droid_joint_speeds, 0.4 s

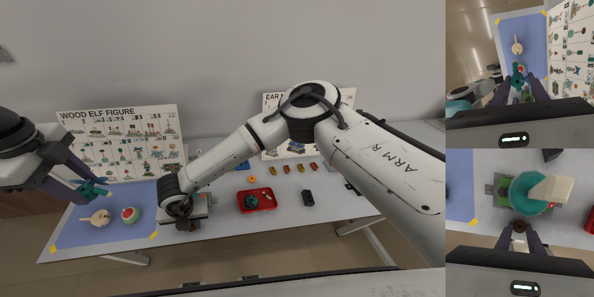R joints 90 -10 -119 95 -93 61 -78, 302 87 764, 0 0 -100, 6 -100 0, 36. L joints 112 75 -104 125 -81 93 -39, 354 323 966, 0 0 -100, 100 4 0, 48. Torso joints 351. Base. Head -5 48. Camera 149 -7 1318, 67 -6 -74, -9 -100 0

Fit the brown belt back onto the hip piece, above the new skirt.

[0.26, 0.10, 0.27, 0.19, 0.23, 0.20, -0.01, 0.80, 0.00, 0.00, 0.00, 0.00, 0.00, 0.00, 0.00, 0.93, 0.000, 0.000, 0.000, 0.000, 0.00, 0.00]
